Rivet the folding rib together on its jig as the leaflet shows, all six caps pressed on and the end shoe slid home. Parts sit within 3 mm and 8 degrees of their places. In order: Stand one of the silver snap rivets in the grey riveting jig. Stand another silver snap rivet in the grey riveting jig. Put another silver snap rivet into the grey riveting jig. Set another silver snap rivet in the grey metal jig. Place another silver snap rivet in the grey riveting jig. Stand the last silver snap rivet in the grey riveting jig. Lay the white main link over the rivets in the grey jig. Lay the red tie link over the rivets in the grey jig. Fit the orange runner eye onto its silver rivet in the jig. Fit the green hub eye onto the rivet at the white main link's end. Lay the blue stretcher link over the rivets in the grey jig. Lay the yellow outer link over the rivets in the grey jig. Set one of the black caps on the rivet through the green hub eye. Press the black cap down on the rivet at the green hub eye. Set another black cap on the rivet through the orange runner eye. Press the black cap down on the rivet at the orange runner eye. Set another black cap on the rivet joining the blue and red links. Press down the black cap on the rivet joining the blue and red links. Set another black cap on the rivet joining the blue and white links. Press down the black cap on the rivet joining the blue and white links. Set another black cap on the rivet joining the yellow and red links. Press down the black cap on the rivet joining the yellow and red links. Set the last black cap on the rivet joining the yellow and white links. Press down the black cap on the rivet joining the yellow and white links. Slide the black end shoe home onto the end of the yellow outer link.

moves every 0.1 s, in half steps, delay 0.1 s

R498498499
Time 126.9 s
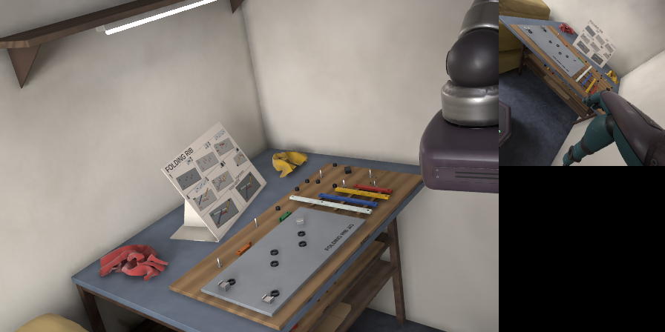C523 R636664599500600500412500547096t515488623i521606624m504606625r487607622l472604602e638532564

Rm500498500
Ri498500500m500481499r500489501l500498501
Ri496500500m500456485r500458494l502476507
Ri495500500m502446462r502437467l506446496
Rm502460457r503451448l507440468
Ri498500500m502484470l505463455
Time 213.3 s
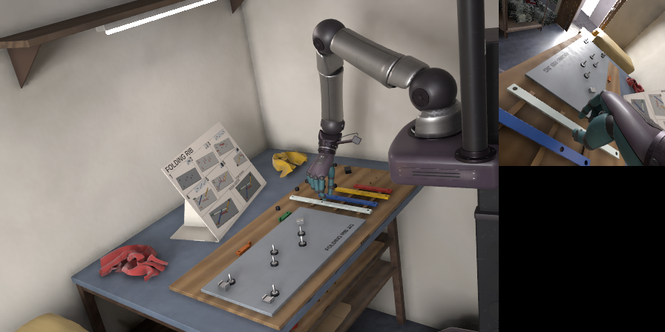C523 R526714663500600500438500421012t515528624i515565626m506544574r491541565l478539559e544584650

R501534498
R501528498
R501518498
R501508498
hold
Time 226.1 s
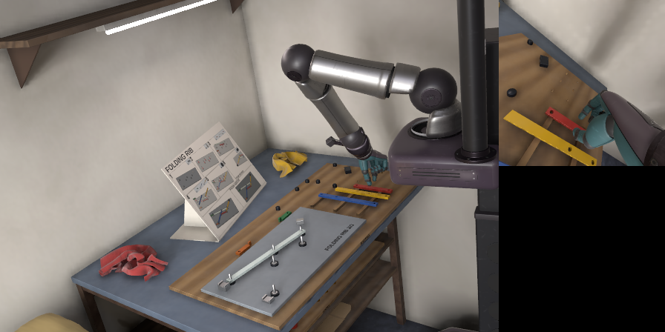C523 R566715678500600500562500579009t515530624i515564626m506544574r490541566l479539559e519591618

R503532500
R503526500
R501518498
hold
hold
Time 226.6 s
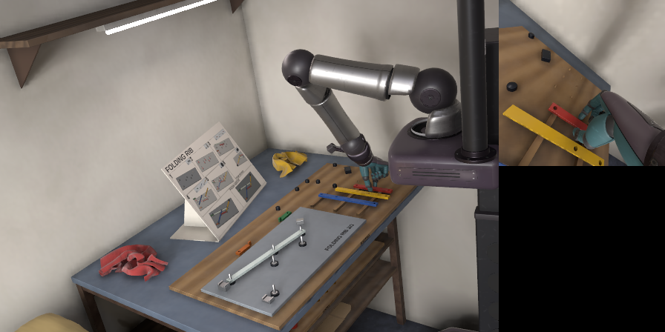C523 R566720678500600500562500579009t515530624i515564626m506544574r490541566l479539559e519595620

hold
Rt501505500i501494500
R502500501
R503502500t500505500i501493500
Rt500502499i500496499
Rm500500499r500500499l500500499
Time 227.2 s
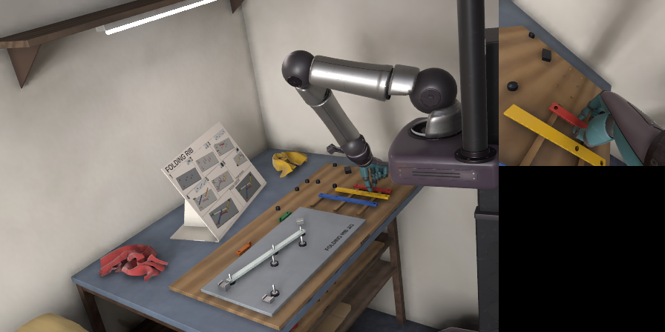C523 R566721678500600500562500579005t515533625i516560627m506544574r490541566l479539559e519595621

Rm500500498r500500498
Rl500501499
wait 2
R501480498
R498460496
R482440481500490503500
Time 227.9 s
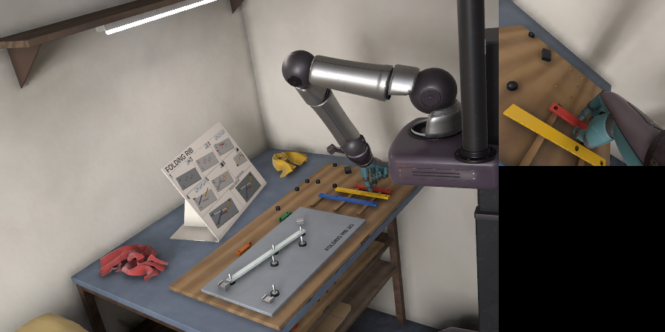C523 R566720678500600500562500579005t515532624i515560626m506544572r490541564l478540558e519593619

R463434460499480502500
R441442437500468500500
R425456418500460500500
R415470408500454500500
R412482405500452500500
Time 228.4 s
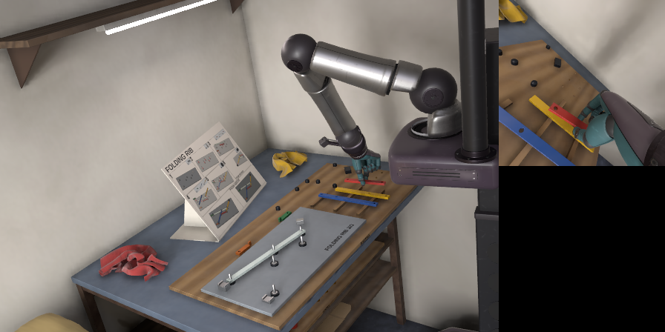C523 R555708667500600500546500589005t515532624i515560626m506544572r490541564l478540558e520579605

R412490405500452500500
R412496403500452500500
R410498404500452503500
R412498403499452502500
R410498404499452502500
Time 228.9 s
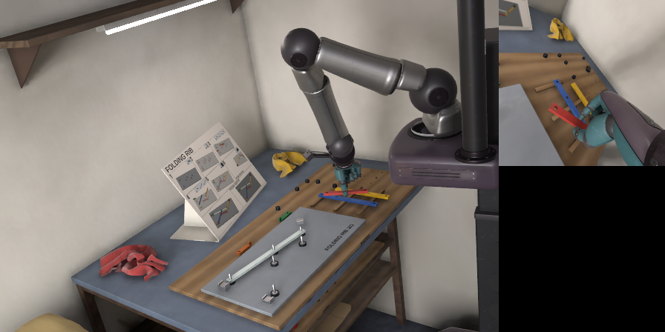C523 R537706647500600500514500599005t515532624i515560626m506544572r490541564l478540558e521574586

R410498404500452500500
R410498404500452500500
R412500405499452502500
R412498405499452502500
R412498405499452502500
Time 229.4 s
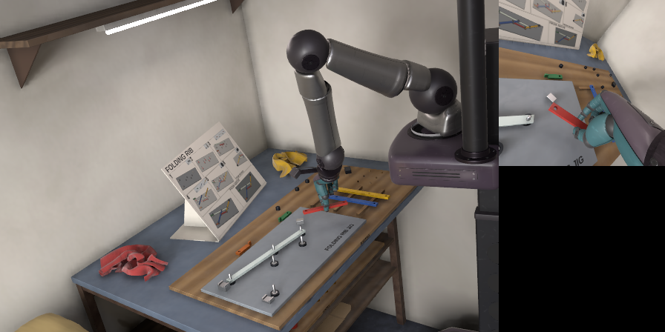C523 R518706627500600500479500598005t515532624i515560626m506544572r490541564l478540558e524573568

R410500404499450502500
R412500405500452500500
R415502408502454501500
R420502415500456503500
R432506425499462502500
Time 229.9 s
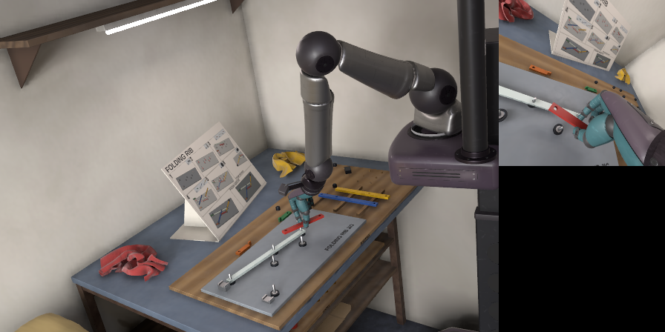C523 R499707608500600500447500585005t515532624i515560626m506544572r490541564l478540558e529573555

R442508438499468502500
R458514456500478500500
R474516471499486502500
R489512486499492502500
R497506495
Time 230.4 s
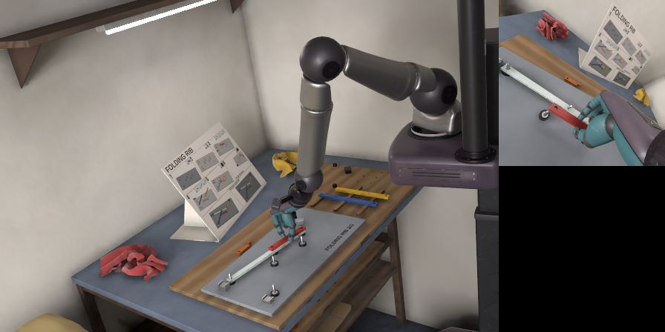C523 R489709597500600500432500574005t515532624i515560626m506544572r490541564l478540558e528576553

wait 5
R503498503
hold
hold
hold
hold
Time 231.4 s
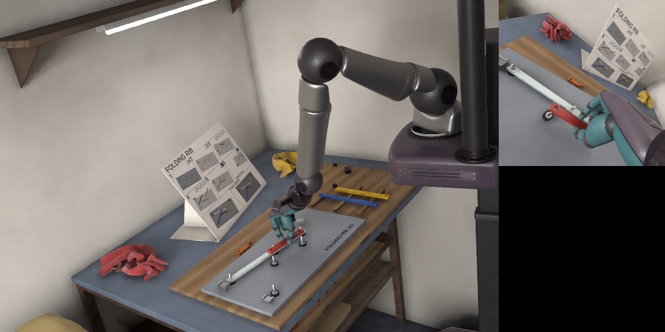C523 R488710596499600500431500573005t515532624i515560626m506544572r490541564l478540558e528576554

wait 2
R504504501503500497500
R506510499
R504512498503500497500
R504510498
R503510500
R503512500
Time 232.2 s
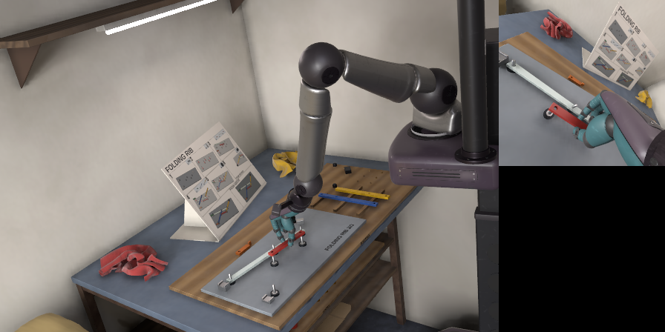C523 R489712596501600501431500573005t515532624i515560626m506544572r490541564l478540558e528578551

R502518501
R502524501
R503524503
R502522501
R503516500
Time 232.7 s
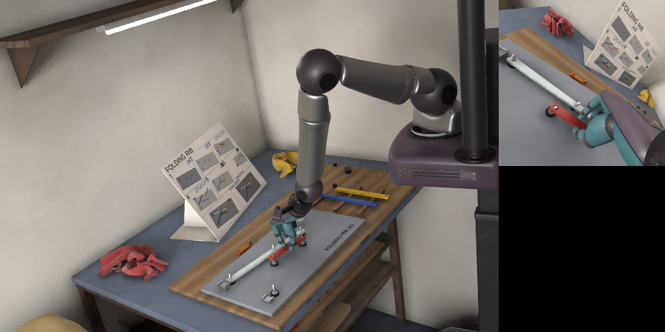C523 R489716596501600501432500573005t515532624i515560626m506544572r490541564l478540558e525582552

R503510500t500502499i500498499r500500499l500500499
Rt500501500i500499500r500500499l500500499
Rt500499500i500501500r500500501l500500501
Rt500497500i500503500r500500501l500500501
Rt500495500i499505500
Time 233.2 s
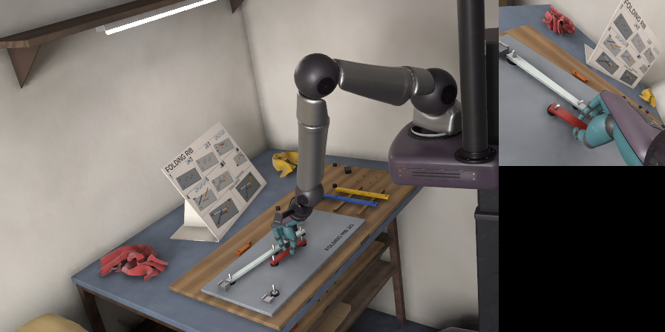C523 R489718596501600501432500573007t515531624i516561626m506544572r490541564l478540558e525584553

hold
Rt500499500i499504500m500500501r500500501
Rt500501500m500500502l501500501
Ri500501499
Rr500500501
hold
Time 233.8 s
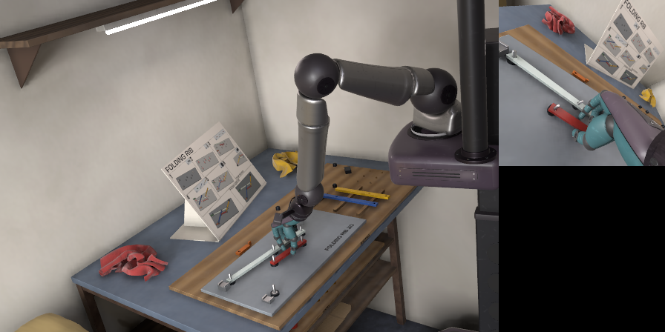C523 R489718596501600501432500573012t515528624i515565625m506544574r490541566l479540559e525583553

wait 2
R500480503t500505500i500497501
R492462507
R465452521500498500500t500505500i500495500
R437456537500494500500t500505500i501493500
R406468553499492502500t500505500i501493500
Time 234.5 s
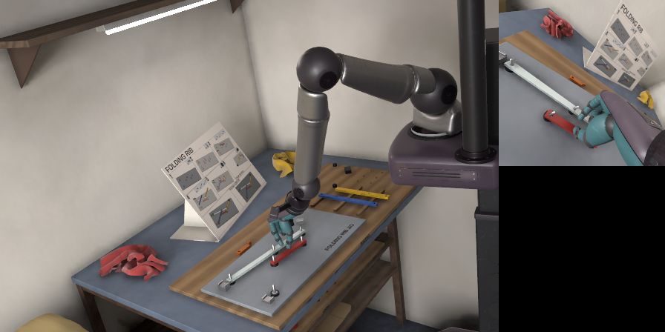C523 R484712599501600501431500572003t515534625i515560626m506544574r490541566l479540559e526579553

R390482563499490502500t500505500i501494500
R384492563499490502500t500505500i501493499
R388500562499490502500t500505500
R402508554500490503500l500499500
R419516545499492502500t500503499i500496499m500500499r500500499
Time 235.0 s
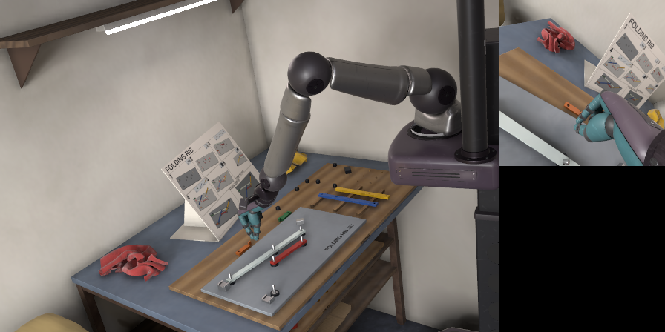C523 R461711611501600500426501567000t515540625i517553626m506544574r490540566l479539559e520585562

R446522531t500503499m500500498r500500498l500500499
R469524519m500500498l500501498
R488518508m500500498r500500498
hold
hold
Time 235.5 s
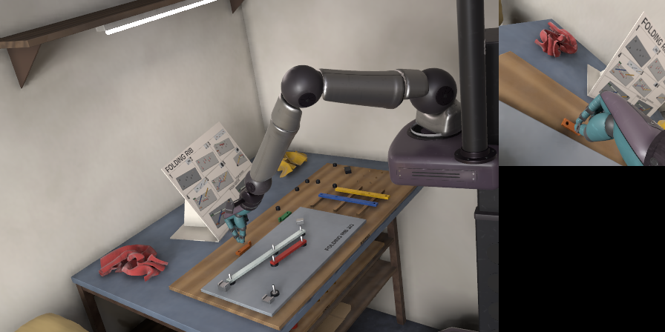C523 R453715615501600500424501565000t515540625i517552626m506544571r491541563l479540557e516592566

hold
hold
Rl500500499
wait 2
R508514506
R511528512
R511532512
R508526506
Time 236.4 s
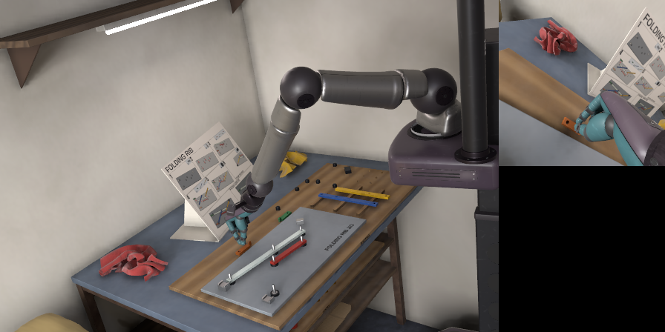C523 R454718616501600500424501566000t515540625i517552626m506544571r491540563l478540556e515594569

R505516504
R503510500
R503506500
R502502501
R499502504
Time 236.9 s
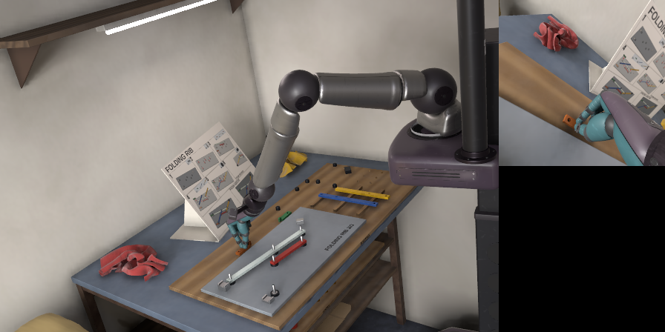C523 R454721617500600500424500566000t515540625i517552626m506544571r491540563l478540556e515595570

R495502509
R493502512
R491502514t501504499
R491502514
R491502514
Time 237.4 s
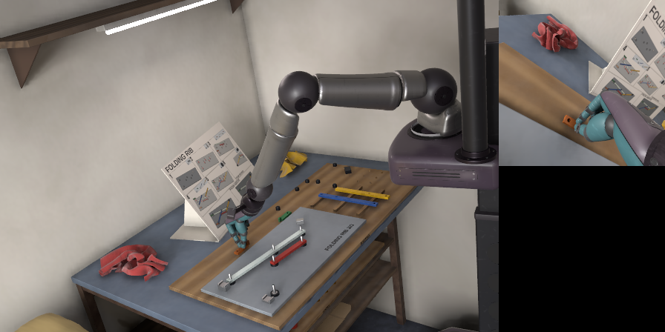C523 R453721618500600500424500565000t515539625i517551626m506544571r491540563l478540556e514596571

hold
R499500507
R502496504
R503488503
R500478497t500500499i500501500l500500501
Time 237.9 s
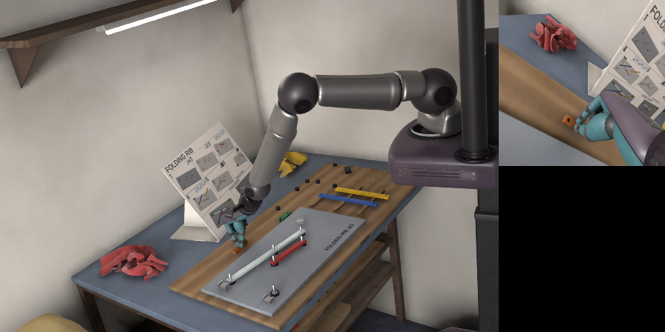C523 R452720620501600500424501565000t515540625i517551626m506544571r491540563l478540556e514597571

R495468493t500493500i499508501m500500502r499500502l500500502
R495468491t500489500i498514500m500500503
R496474492t500490500r500500502
R498482496i499507499r500500502l500500501
Rr500500501
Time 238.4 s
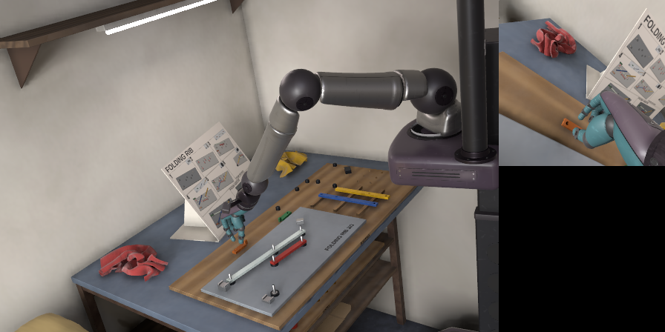C523 R450715618500600500424500566011t515529625i515565625m506544574r490540566l478540559e515594568

hold
Rl501499501
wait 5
R503512500502496501500
R504524498500494503500
R504536498
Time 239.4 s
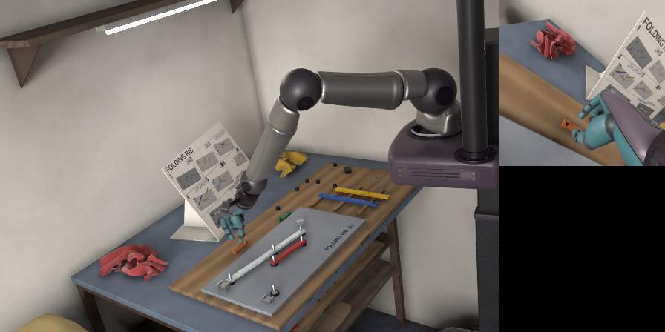C523 R450716618500600500424500565012t515528624i515565625m506544574r490540566l479539560e515594569

R503536500
R503530500
R503520500
R502510501500500500500
hold
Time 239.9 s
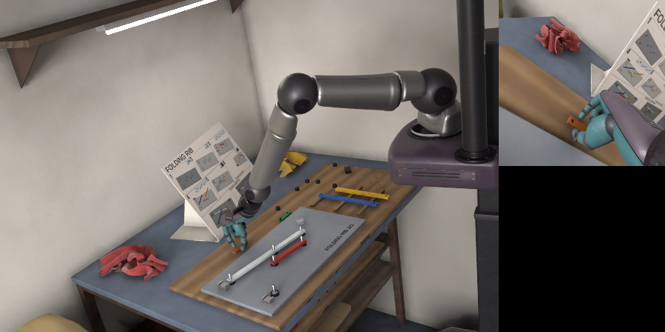C523 R450722618499600500423500563012t515528624i515565625m506544574r490540566l479539560e513598572

hold
Rt500506500i500496500
hold
Ri500496500
R502504501t500508499i500496500
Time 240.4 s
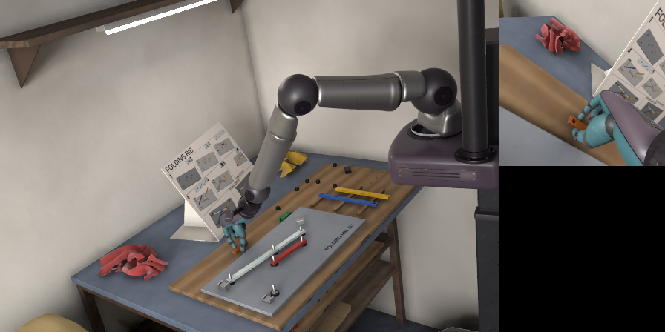C523 R450722618500600500423500563008t515530625i515561625m506544574r490540566l479539560e513598572

Ri500496500
Rt500505499i500495500
Rt501505499i500499500l500500499
Ri500500499m500500499r500500499
R504504501r500500498l500500498
Rm500500498
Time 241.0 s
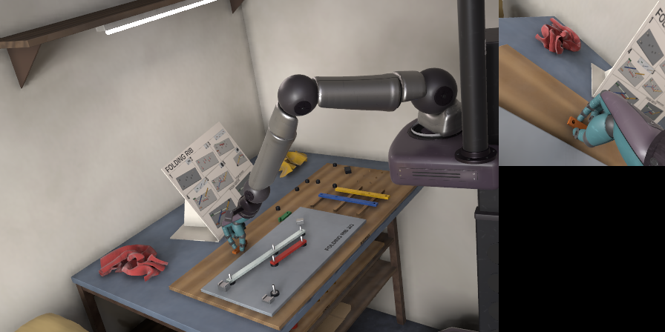C523 R450722618500600500423500563006t514531625i516559625m506544574r490540565l479539559e513598571

hold
hold
R504484501
R506462499500498500500
R506432492500488500500t501503499
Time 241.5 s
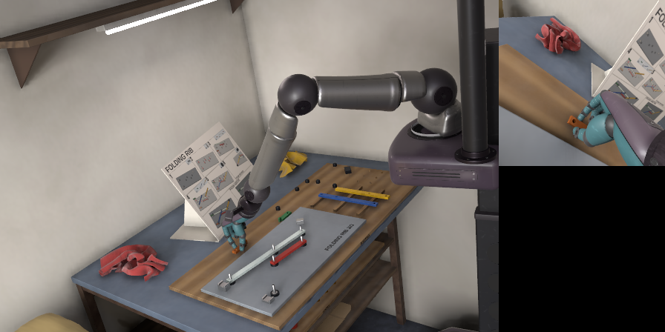C523 R450721618500600500423500563005t515533625i515561625m506544572r490540564l479539558e514596571

R508416483500478500500
R513424477500466500500
R514446470500458500500
R515468466500452500500
R515484463499450502500
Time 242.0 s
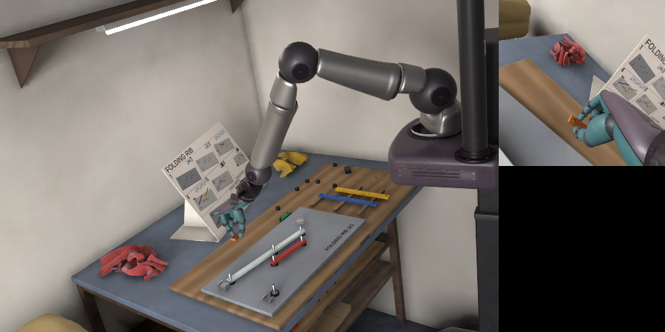C523 R452708613500600500410500544005t515533625i515561625m506544572r490540564l479539558e518579586

R516492461499450502500
R515496463499452502500
R513496462499452502500
R515496463499450502500
R515496463499450502500
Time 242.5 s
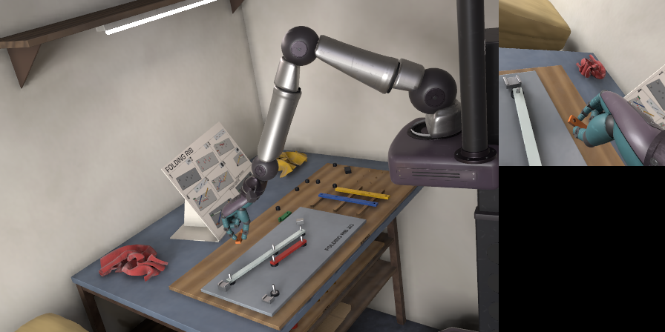C523 R455707605500600501401500510005t515533625i515561625m506544572r490540564l479539558e522576606

R516498464498450499500
R516498464498452499500
R516498464498452499500
R516498464499452502500
R517500463499450502500
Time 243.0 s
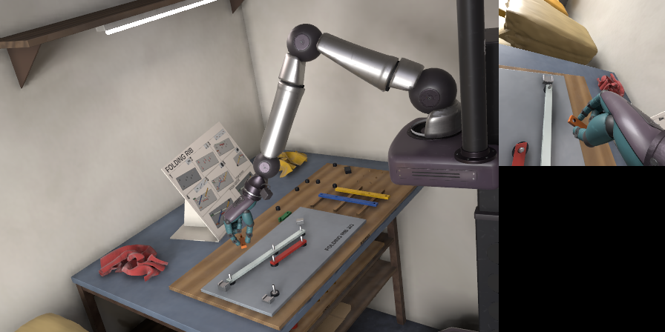C523 R458707597500600501403500475005t515533625i515561625m506544572r490540564l479539558e526579623

R515500463499450502500
R515498463498450499500
R515498466498452499500
R516498464498452499500
R516498464499452502500
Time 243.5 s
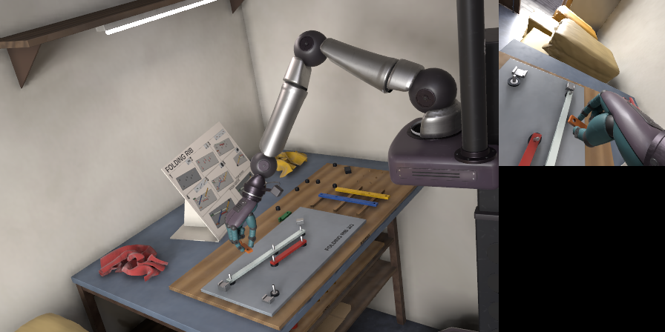C523 R461707589500600500418501443005t515533625i515561625m506544572r490540564l479539558e530588637

R515498463499450502500
R516498464499450502500
R516498464500452500500
R516498464500452500500
R516498461500452500500
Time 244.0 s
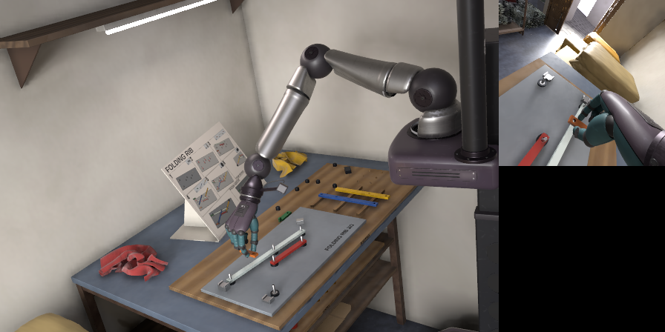C523 R463707582500600501443500418005t515533625i515561625m506544572r490540564l479539558e533599645

R516498461498450499500
R515498463498452499500
R516498464498452499500
R516498464500452500500
R517500463500450500500
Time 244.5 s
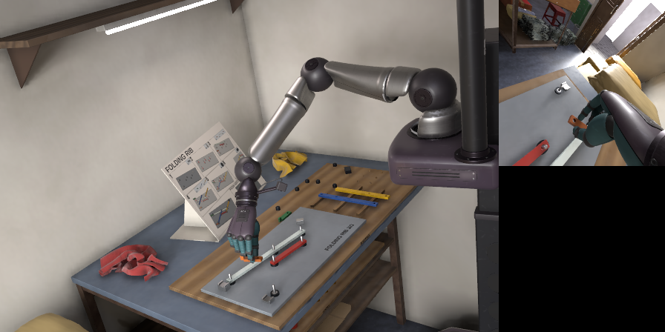C523 R466707574500600500475500403005t515533625i515561625m506544572r490540564l479539558e531609645

R516498461500450500500
R516500461500450500500
R516498461500452500500
R517498463500452500500
R516498464500452500500
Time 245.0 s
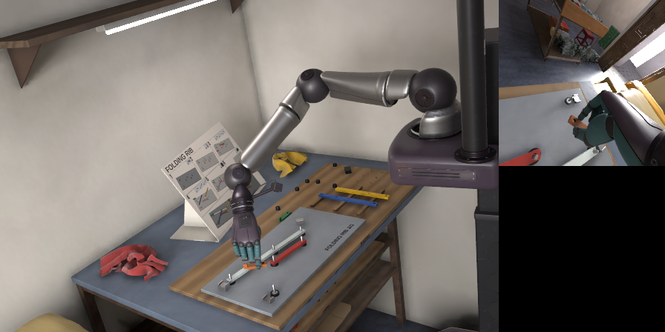C523 R469707566500600500510500401005t515533625i515561625m506544572r490540564l479539558e526614639

R516498464500452500500
R515498463500450500500
R515498463500450500500
R515498463500450500500
R516500464500452500500
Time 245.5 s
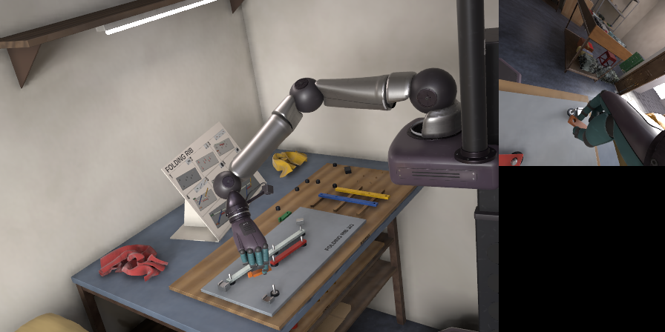C523 R472707558500600500544500410005t515533625i515561625m506544572r490540564l479539558e520618630

R517498463500452500500
R516500464500454500500
R515502466500456500500
R513506472501460498500
R512508476500468500500
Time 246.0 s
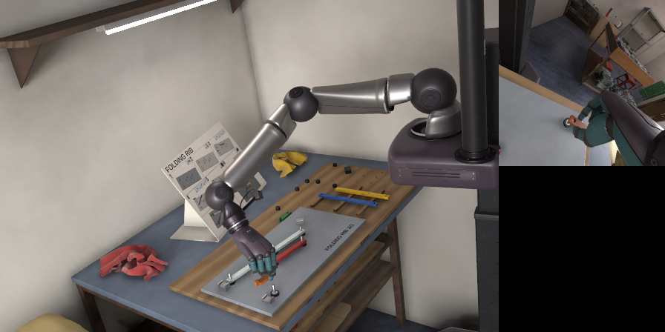C523 R475707551500600500571500429005t515533625i515561625m506544572r490540564l479539558e515620618

R509506486500478500500
R506502492
hold
hold
hold
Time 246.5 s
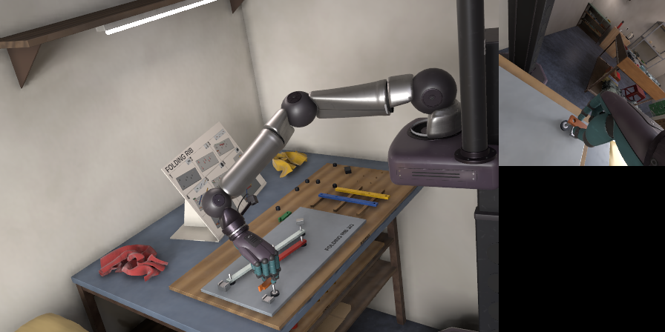C523 R475708549500600500577500437005t515533625i515561625m506544572r490540564l479539558e514621614

R503506500500498500500
R504514498500496500500
R504514498
hold
hold
hold
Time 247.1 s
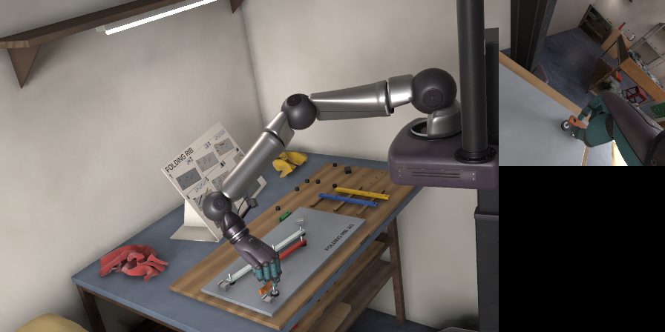C523 R476710548500600500578500438005t515533625i515561625m506544572r490540564l479539558e513622613

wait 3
R502500501499494502500
R500502500497492503500e501514498
R500504500497492503500
R501506498
R503508500
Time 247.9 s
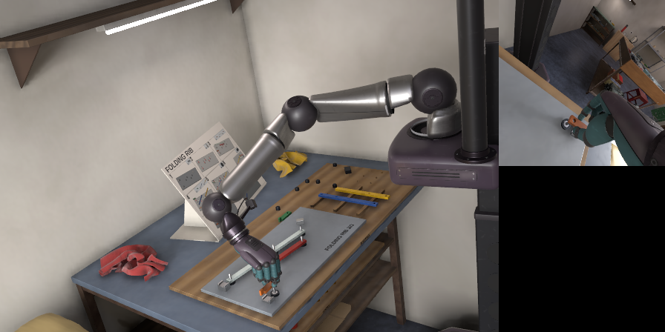C523 R475711548499600499581500441005t515533625i515561625m506544572r490540564l479539558e514624613

R503510500
R504516501
R503524503
R503526503
R502522501
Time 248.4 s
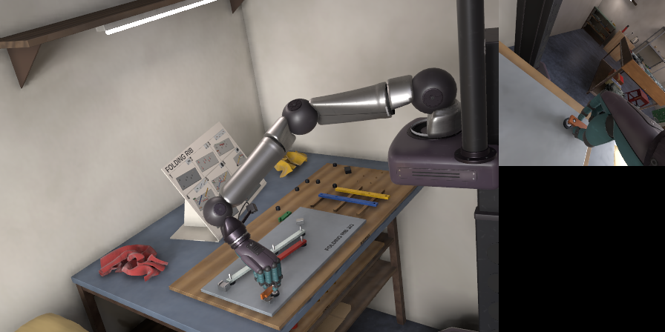C523 R475715548499600499581500441005t515533625i515561625m506544572r490540564l479539558e514626612

R503516500
Rt499502500
R502504501t500501500i500499500
Rt500499500i500501500
Rt501497500i500503500
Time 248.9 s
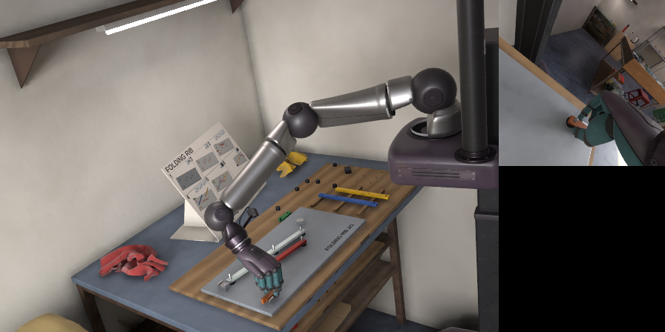C523 R475718548499600499581500441006t515532625i515561625m506544572r490540564l479539558e514628611

Rt501496500i500505500
R503498500t500496500
Ri499502500m500500501r500500501l500500501
hold
Rm500500502r500500502l500500501
Rr500500501
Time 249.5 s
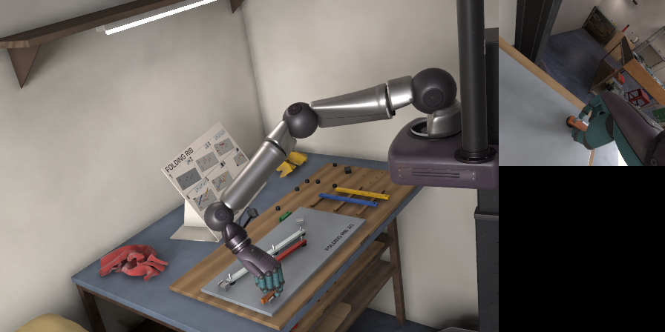C523 R475718548499600499581500441012t515527624i515566625m506544574r490540566l478539559e513628611

Rt500500499
Rl501500501
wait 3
R502478501t500504500i501495500
R502458504500502500500
R503450518500514500500i501495500
R508458535500526500500t499503500i500495500
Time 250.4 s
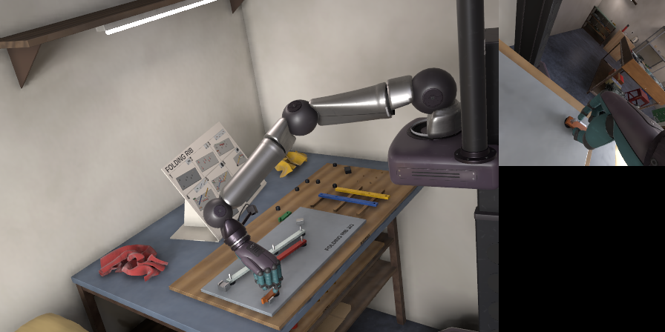C523 R475713549499600499580500440007t516531624i516561625m506544574r490540566l479539560e514624613

R511474550500538500500t499503500i500495500
R512484558500546500500t500503500i501495500
R512492561498550499500t500503500i501495500
R511496563498552499500t500503501i500495500
R511498563498550499500t500503501i500496500
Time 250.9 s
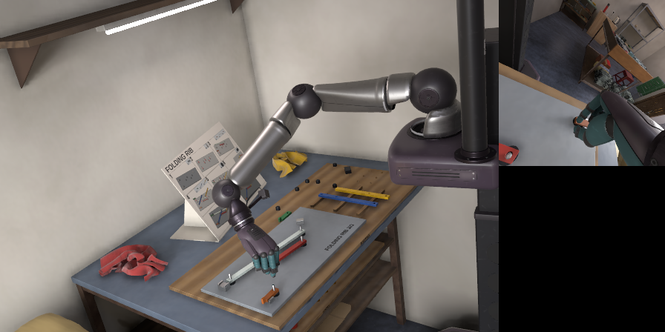C523 R477710560499600499557500418000t515535624i516554626m506544574r490540566l479539560e520619630

R510498564500550500500t500504500e550490579
R511498563500550500500t500506500e550486574
R511498563500552500500t500503499i500498499e553488571
R511498563500550500500t500503499i500496499m500499499r500500499l500500499
R511498563500550500500t500503499m500499498r500500498l500500498
